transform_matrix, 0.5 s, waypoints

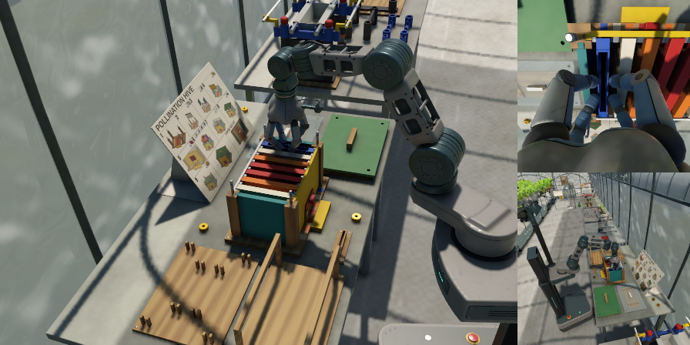R 554 -323 163, 0 0 -100, 87 50 0, 32, tips 0 -25 157, 26 0 157, 0 26 157, -25 0 157. Base. Camera 486 931 1061, 10 -77 -62, -99 -7 -7
matrix: -0.501 0.866 0.003 0.554 0.866 0.501 -0.001 -0.323 -0.003 0.002 -1.000 0.163; gripper: 0.032; thumb: 0.000 -0.025 0.157; index: 0.026 0.000 0.157; middle: 0.000 0.026 0.157; ring: -0.025 0.000 0.157
base: 0.000 0.000 0.000

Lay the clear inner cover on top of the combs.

matrix: -0.500 0.866 0.003 0.554 0.866 0.500 -0.001 -0.324 -0.002 0.002 -1.000 0.254; gripper: 0.041; thumb: 0.000 -0.030 0.157; index: 0.030 0.000 0.157; middle: 0.000 0.030 0.157; ring: -0.030 0.000 0.157
